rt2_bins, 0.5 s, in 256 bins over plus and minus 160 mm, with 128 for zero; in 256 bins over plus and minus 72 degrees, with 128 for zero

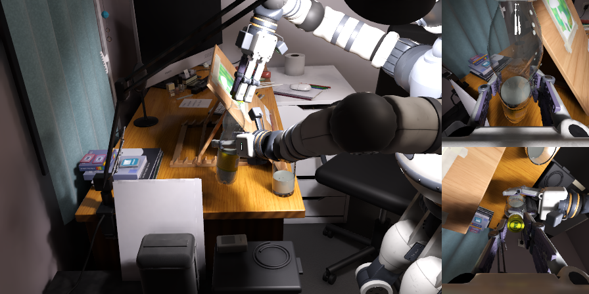R 460 -84 295, 35 15 -93, -48 88 -4, 30. L 496 -83 159, 58 -75 -31, -81 -56 -16, 54. Camera 465 815 608, 5 -89 -46, -100 -3 -5

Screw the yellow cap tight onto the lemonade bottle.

0 132 130 126 119 143 126 213 128 128 128 128 128 128 152
